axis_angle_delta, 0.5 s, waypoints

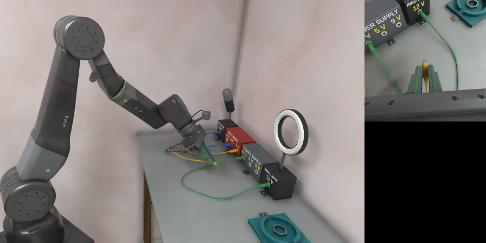R 529 -302 906, 19 -63 -76, -95 -30 1, 11. Base. Camera -183 -654 1373, 77 52 -39, 58 -81 6

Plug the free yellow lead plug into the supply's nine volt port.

position: 6.1 -8.5 -3.0; rotation: 0.00 -0.01 1.00 32.6; gripper: 0.0
base: 0.0 0.0 0.0
